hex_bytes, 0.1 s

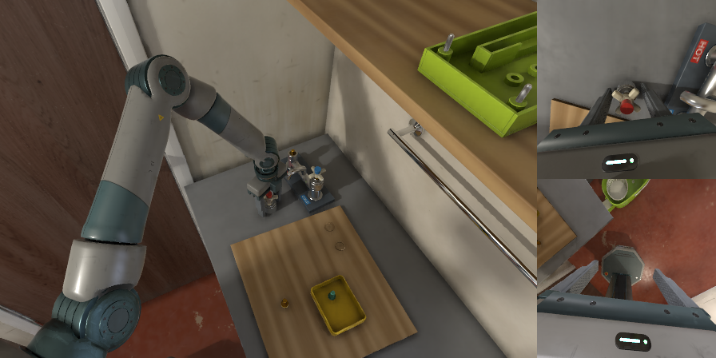R -136 629 -160, 0 100 0, -36 0 -93, 128. L -42 936 608, 0 100 0, 66 0 75, 67. Camera 956, -4 79 61, 100 5 0

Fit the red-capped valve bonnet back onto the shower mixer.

8008008008008008000008068008068088037FFCAF
